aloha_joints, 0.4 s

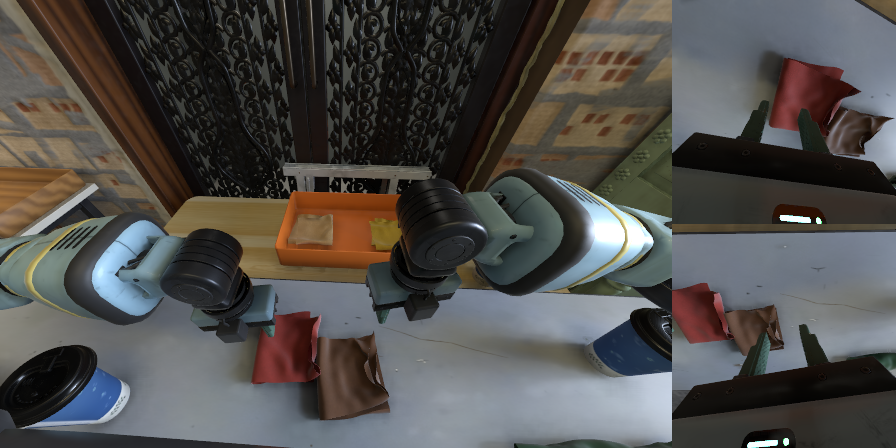R joints 113 30 -80 126 88 -99 82, 377 -88 144, 0 0 -100, 22 -98 0, 42. L joints 107 47 -87 135 78 -89 95, 357 161 78, 0 -4 -100, 13 -99 4, 42. Torso joints 360. Base. Head 3 45. Camera 212 4 513, 71 4 -71, 5 -100 0
[1.866, 0.820, -1.522, 2.356, 1.369, -1.558, 1.658, 0.38, 1.968, 0.525, -1.395, 2.193, 1.543, -1.727, 1.438, 0.38, 0.360, 0.000, 0.000, 0.000, 0.054, 0.786]

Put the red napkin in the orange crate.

[1.808, 0.837, -1.551, 2.362, 1.293, -1.506, 1.616, 0.38, 1.968, 0.524, -1.395, 2.193, 1.543, -1.727, 1.438, 0.38, 0.360, 0.000, 0.000, 0.000, 0.054, 0.786]
